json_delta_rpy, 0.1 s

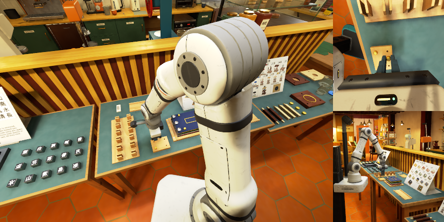R 337 278 51, 0 0 -100, 90 43 0, 12. Base. Head 9 49. Camera 0 163 667, 65 10 -75, 16 -99 0

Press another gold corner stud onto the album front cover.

{"arm": {"position": {"x": 18.1, "y": -18.7, "z": 8.9}, "grip": 0.00}}
